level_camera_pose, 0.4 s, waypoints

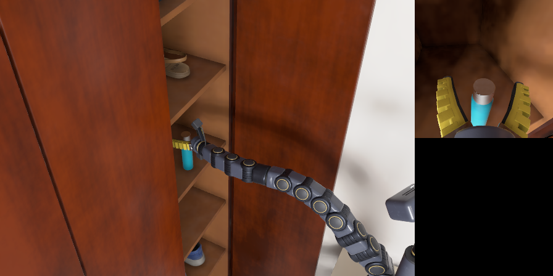R -95 984 1149, -59 16 79, 80 0 60, 74. Camera 1442, -2 66 76, 100 2 0
R476746537441516579580500560074

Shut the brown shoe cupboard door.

R478746535440515579580501560088
